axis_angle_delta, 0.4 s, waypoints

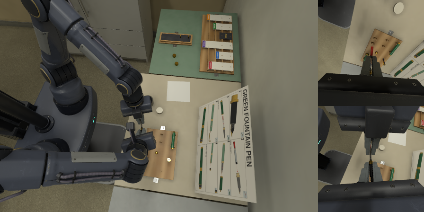R 453 -6 210, -11 64 -76, 92 35 15, 9. L 438 46 197, 8 -25 -97, 95 31 0, 5. Base. Camera 575 -185 895, -9 40 -91, 99 14 -4

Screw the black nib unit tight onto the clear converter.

right position: 0.3 0.2 0.0; rotation: -0.28 0.92 -0.26 18.2; gripper: 0.7
left position: 0.0 0.0 0.0; rotation: 0.85 0.26 -0.46 0.3; gripper: 0.0
base: 0.0 0.0 0.0
